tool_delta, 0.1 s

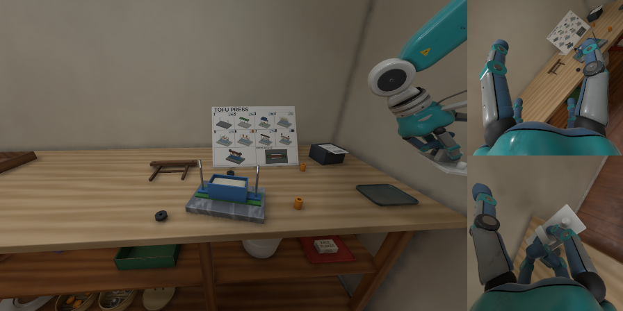R 471 135 316, 65 71 -27, -66 71 27, 59, tips 0 -89 114, 11 0 125, 0 -17 79, -11 0 125. L -411 -28 -30, 38 7 92, 93 -5 -38, 126, tips 0 73 123, 73 0 123, 0 -73 123, -73 0 123. Base. Head -31 24. Camera 361, 0 41 91, 100 0 0

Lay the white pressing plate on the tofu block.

R472497523500480480499t500501500i488500494m500500501r512500494 L500500500 B500500500
